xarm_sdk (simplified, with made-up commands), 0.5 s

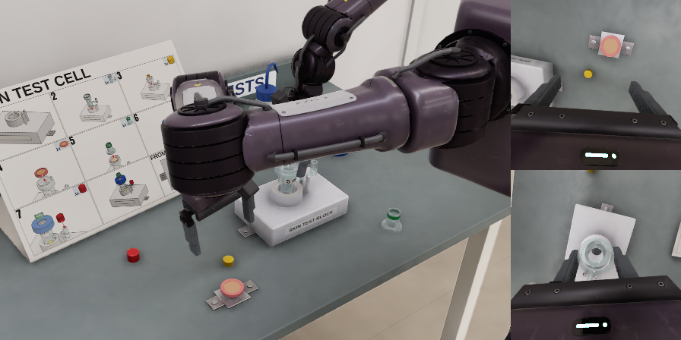R 442 19 128, -2 32 -95, 100 4 0, 53. L 418 249 113, -4 -12 -99, 21 97 -13, 110. Base. Camera -165 915 844, 51 -66 -56, -78 -63 3
right.set_servo_cartesian([441.5, 18.8, 128.1, -179.7, -18.9, 92.3])
right.set_gripper_position(411)
left.set_servo_cartesian([418.0, 249.0, 113.1, -172.5, -0.7, 167.6])
left.set_gripper_position(850)
base.move(0.0, 0.0, 0.0)

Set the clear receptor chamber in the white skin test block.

right.set_servo_cartesian([442.1, 18.7, 128.4, -180.0, -18.9, 92.6])
right.set_gripper_position(394)
left.set_servo_cartesian([431.8, 247.1, 107.7, -179.8, 0.2, 162.7])
base.move(0.0, 0.1, 0.0)
